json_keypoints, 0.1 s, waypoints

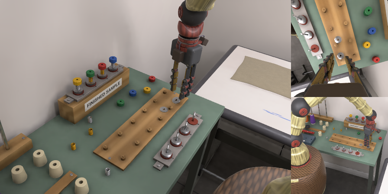R 463 -391 67, -1 1 -100, 97 -24 -1, 40. Camera 147 349 623, 42 -68 -60, -82 -57 7
{"arm": {"points": [464.0, -392.5, 187.3, 433.8, -384.0, 67.6, 492.3, -398.6, 67.0]}}

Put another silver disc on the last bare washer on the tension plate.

{"arm": {"points": [464.8, -393.5, 185.4, 435.2, -385.6, 65.5, 493.8, -400.3, 65.4]}}
